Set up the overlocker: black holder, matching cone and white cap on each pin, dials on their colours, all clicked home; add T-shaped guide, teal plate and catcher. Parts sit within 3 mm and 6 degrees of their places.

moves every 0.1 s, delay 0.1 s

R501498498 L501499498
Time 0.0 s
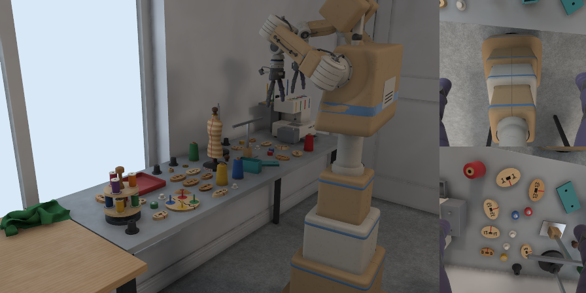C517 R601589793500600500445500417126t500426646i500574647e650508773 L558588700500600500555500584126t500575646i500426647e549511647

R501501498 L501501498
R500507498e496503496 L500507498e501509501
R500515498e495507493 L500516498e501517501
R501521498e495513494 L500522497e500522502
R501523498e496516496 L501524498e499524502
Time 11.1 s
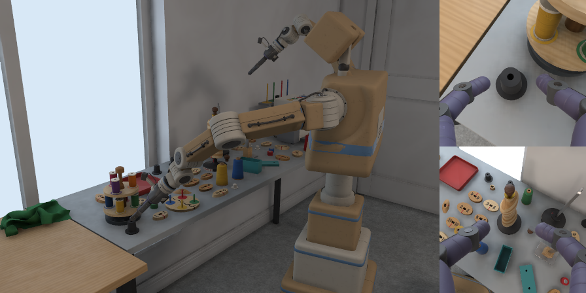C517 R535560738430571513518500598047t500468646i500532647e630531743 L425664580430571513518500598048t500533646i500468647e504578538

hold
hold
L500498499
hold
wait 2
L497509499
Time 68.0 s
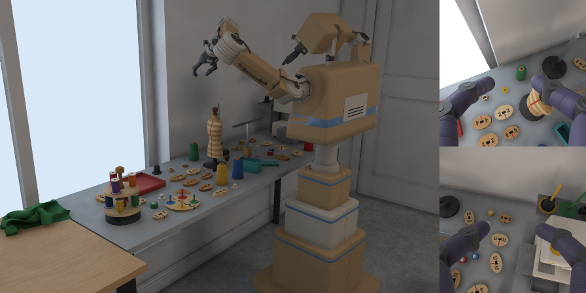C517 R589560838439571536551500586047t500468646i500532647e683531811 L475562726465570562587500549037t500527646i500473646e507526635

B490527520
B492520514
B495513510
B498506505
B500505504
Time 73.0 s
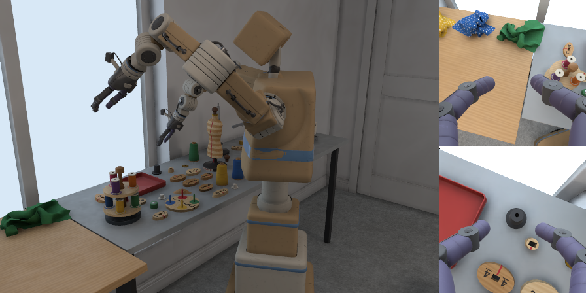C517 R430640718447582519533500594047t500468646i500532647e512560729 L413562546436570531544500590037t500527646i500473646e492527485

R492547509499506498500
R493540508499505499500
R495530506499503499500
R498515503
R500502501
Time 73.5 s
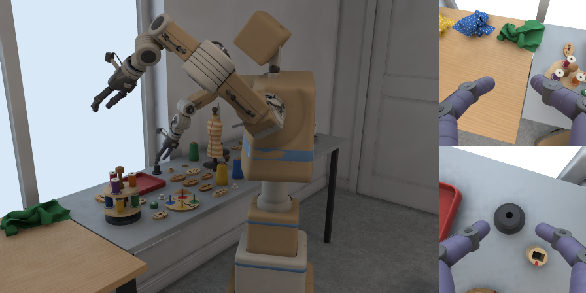C517 R426664723453585523543500590047t500468646i500532647e504573722 L413562546436571531544500590037t500527646i500473646e492527485

hold
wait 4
R500499500
hold
hold
R501498499
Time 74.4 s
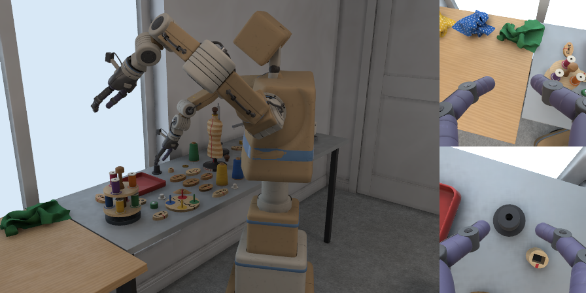C517 R425665723453585523543500590047t500468646i500532647e503574721 L413562546436571531544500590037t500527646i500473646e492527485

hold
R499503500
R494512501500501501500
R491516501
R492516502
R495511502
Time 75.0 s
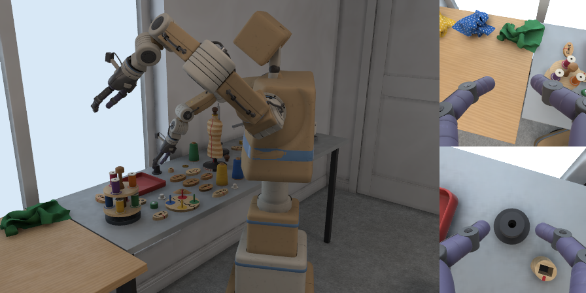C517 R422670724452585523544500590047t500468646i500532647e501578718 L413562546436571531544500590037t500527646i500473646e492527485

hold
hold
R502499500
hold
Rt500505500i500495500
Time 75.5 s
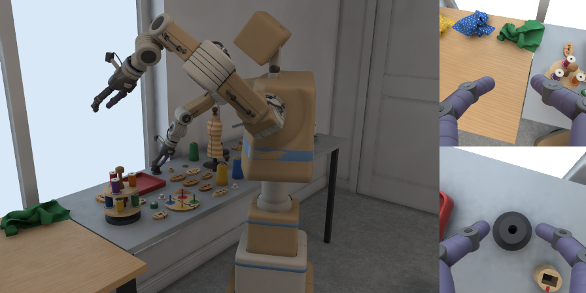C517 R421673724452585523544500590047t500468646i500532647e500581716 L413562546436570531544500590037t500527646i500473646e492527485

hold
Rt500505500i500495500
Rt500505500i500495500
Rt500505500i500495500
Rt500505500i500495500
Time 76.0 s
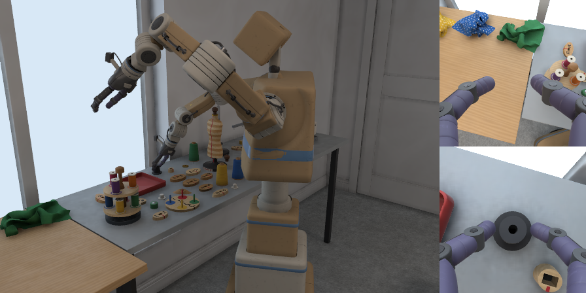C517 R421673724452585523544500590036t500474646i500526647e500581716 L413562546436571531544500590037t500527646i500473646e492527485

Rt500505500i500495500
Rt500505500i500495500
Rt500505500i500495500
Rt500509497i500486495
Rt500518492i500471487
Rt500526486i500461478
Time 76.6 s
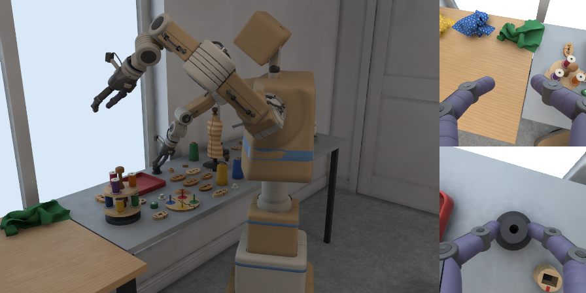C517 R421673724452585523544500590024t500480647i500521647e500581716 L413562546436570531544500590037t500527646i500473646e492527485

R501492500i500463479
R501481500500499500500t500526487i500462479
R502469500500497500500t500525488
R504458500500496500500
R506451501500494500500
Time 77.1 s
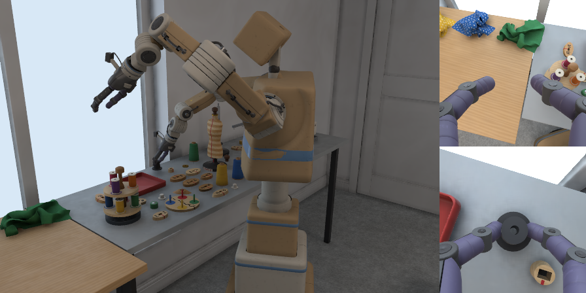C517 R421668724452585522543500591021t500483645i500520646e501576719 L413562546436571531544500590037t500527646i500473646e492527485

R508449501500493500500
R511449501500492499500
R514450502500492499500
R516451502500492500500
R518452502499491500500e522474511
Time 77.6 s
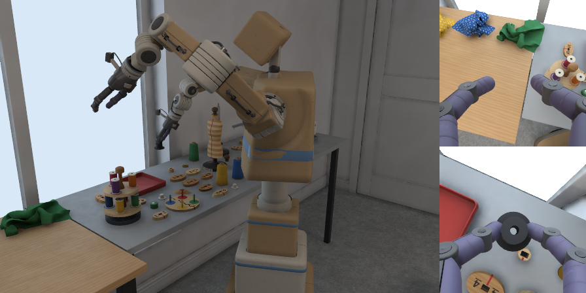C517 R426639725449585516529500596021t500483645i500520646e511560728 L413562546436571531544500590037t500527646i500473646e492527485

R520452503499491499500e522475509
R522452502500491499500
R524453502500491499500
R526454503500491499500
R527454503500492500500
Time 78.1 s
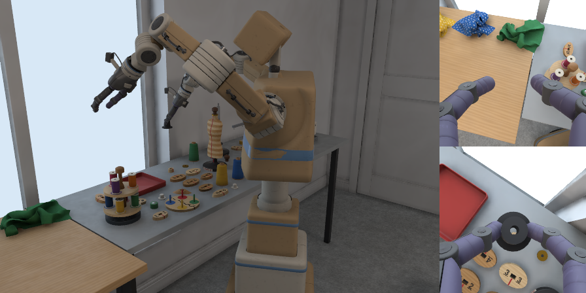C517 R437614726447585507513500599021t500483645i500520646e526548735 L413562546436571531544500590037t500527646i500473646e492527485

R527456503499492500500
R527456502499492499500
R526458502500493499500e519481498
R524463502500494499500e519479496
R521471501500496499500e514484496
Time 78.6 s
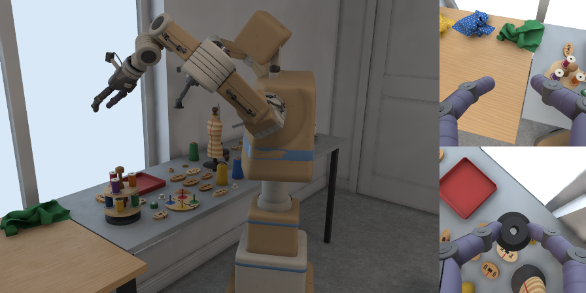C517 R450593727446584499499500600021t500483645i500520646e540541737 L413562546436571531544500590037t500527646i500473646e492526485

R514482501500498499500
R506491500
hold
hold
hold
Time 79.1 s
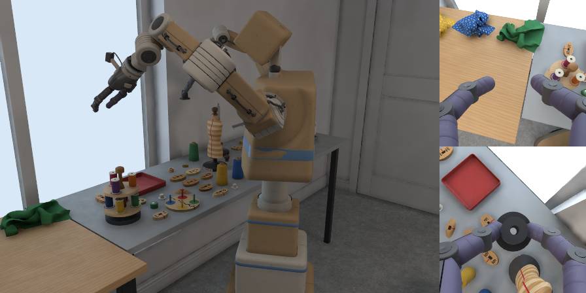C517 R457582728447585497494500600021t500483645i500520646e545537736 L413562546436571531544500590037t500527646i500473646e492526485

B500499500
B498497500
B497494500
B495490500
R502499501 B493486500
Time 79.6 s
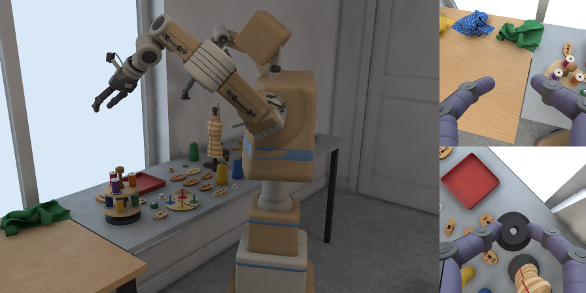C517 R457582728448585497494500600021t500483645i500520646e546537738 L413562547436571531544500590037t500527646i500473646e493527486

B491483500
B490480500
B489477500
B487473500
B485470500
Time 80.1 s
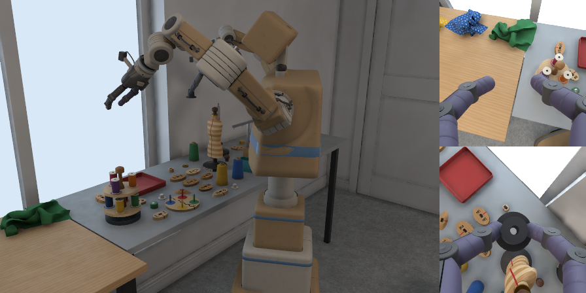C517 R465582738448585497494500600021t500483645i500520646e553537747 L421562556436570531544500590037t500527646i500473646e500527495

B483467500
B482464500
B481462500
B480459500
B479457500
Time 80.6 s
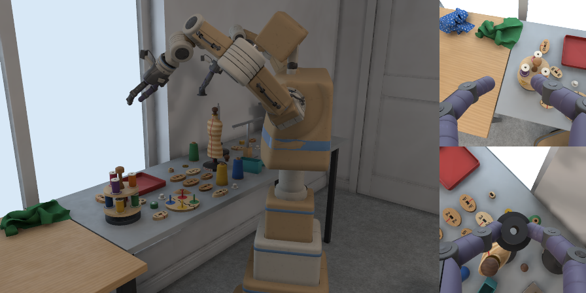C517 R478582754448585497494500600021t500483645i500520646e565537763 L434562572436570531544500590037t500527646i500473646e513527512

B477455500
B476453500
B476452500
B474449500
B474448500
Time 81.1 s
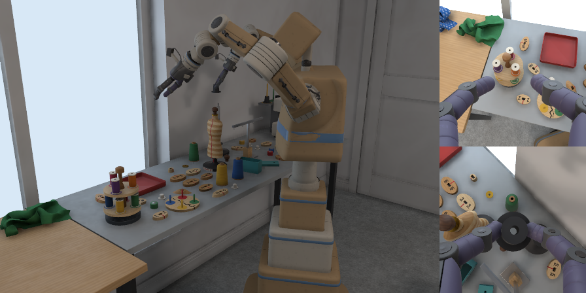C517 R495582777448585497494500600021t500483645i500520646e583537786 L451562595436570531544500590037t500527646i500473646e530526534

B474447500
B473446500
B472444500
B472444500
B471442500
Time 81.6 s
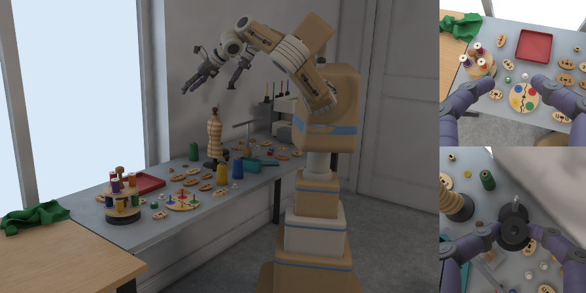C517 R515582803448585497494500600021t500483645i500520646e603537812 L471562621436570531544500590037t500527646i500473646e551526560

B472443500
B472443500
B471443500
B471444500
Rt500524489i500461478 B472445500
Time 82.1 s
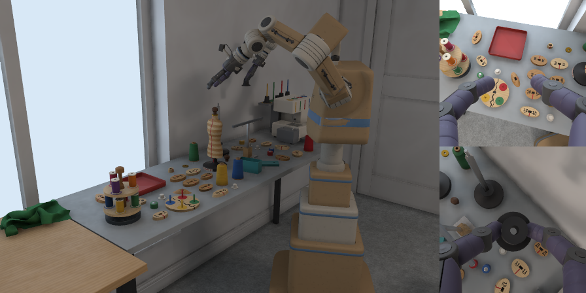C517 R537582831448585497494500600021t500483645i500520646e625537840 L493562649436571531544500590037t500527646i500473646e572526589

B473445500
B474446500
B474447500
B474449500
B475451500
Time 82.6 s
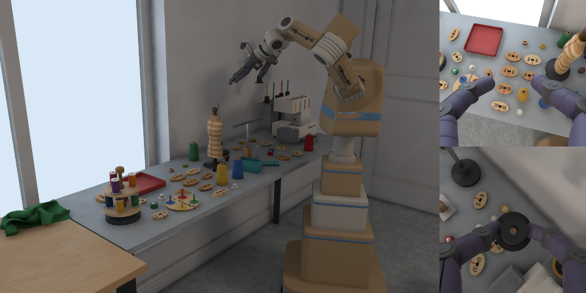C517 R558582858448585497494500600021t500482645i500519646e646537867 L514562676436571531544500590037t500527646i500473646e593526615

B476452500
B478455500
B478456500
B479459500
B481461500
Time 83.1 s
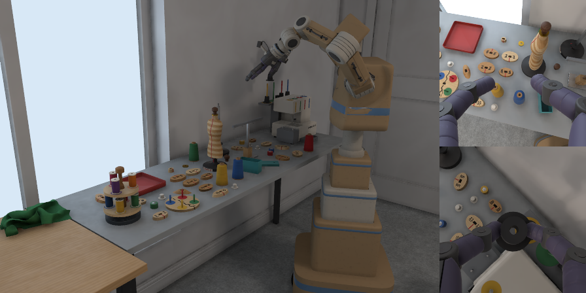C517 R576582881448585496494500600021t500482645i500519646e663537890 L532562700436571531544500590037t500527646i500473646e611526638

B482464500
B483468500
B484469500
B487472500
B488475500
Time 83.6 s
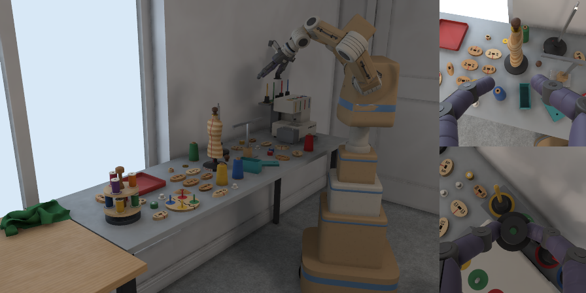C517 R588582897448585497494500600021t500482645i500519646e677537907 L544562715436571531544500590037t500527646i500473646e625527656

B489479500
B491483500
B493486500
B495489500
B496492500
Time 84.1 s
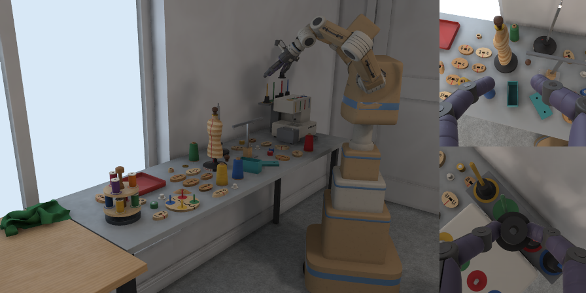C517 R597582908447585497494500600021t500482645i500519646e684537916 L553562726436571531544500590037t500527646i500473646e632527665

B498495500
hold
hold
hold
hold
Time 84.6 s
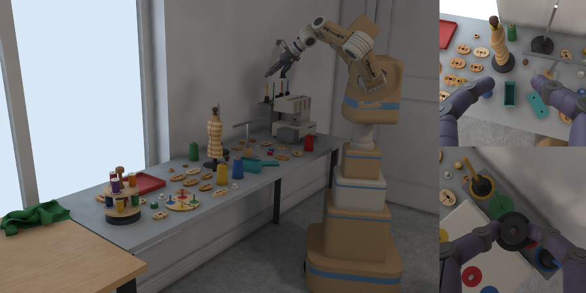C517 R598582910448585497494500600021t500482645i500519646e686537919 L554562728436571531544500590037t500527646i500473646e633526668

hold
hold
hold
R498499493
R495499487500499500500
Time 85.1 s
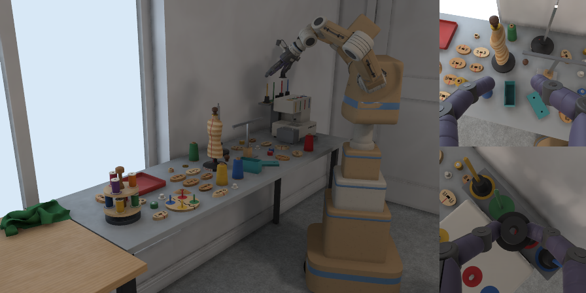C517 R598582910448585497494500600021t500482645i500519646e686537919 L554562728436570531544500590037t500527646i500473646e633526667

R493498484
R494498485500499500500
R497499491500499501500
R500499497
hold
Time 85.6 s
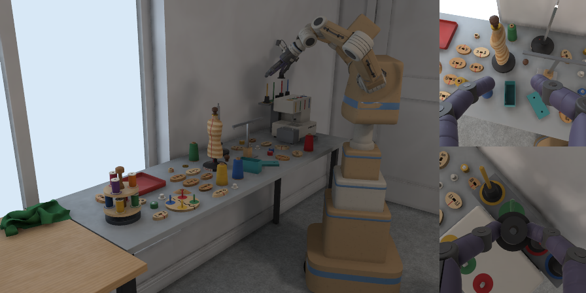C517 R595582904447585496492500600021t500482645i500519646e683535917 L554562728436571531544500590037t500527646i500473646e633526667

hold
hold
hold
R489500498
R478502497500501500500
